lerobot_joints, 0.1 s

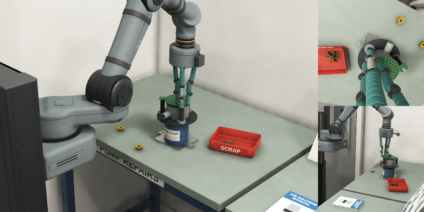R joints 33 -40 26 99 -17 64 106, 557 -34 178, 0 1 -100, -90 44 0, 23. Torso joints 820. Base. Camera -686 -1116 912, 66 63 -42, 70 -72 2
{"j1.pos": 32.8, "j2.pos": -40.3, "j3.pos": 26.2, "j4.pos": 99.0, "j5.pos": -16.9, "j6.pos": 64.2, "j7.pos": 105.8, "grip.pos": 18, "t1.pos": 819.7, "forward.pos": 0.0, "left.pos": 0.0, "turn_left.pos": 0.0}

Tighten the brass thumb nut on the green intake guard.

{"j1.pos": 29.4, "j2.pos": -36.0, "j3.pos": 25.6, "j4.pos": 100.1, "j5.pos": -17.2, "j6.pos": 64.2, "j7.pos": 134.9, "grip.pos": 11, "t1.pos": 819.7, "forward.pos": 0.0, "left.pos": 0.1, "turn_left.pos": 0.0}
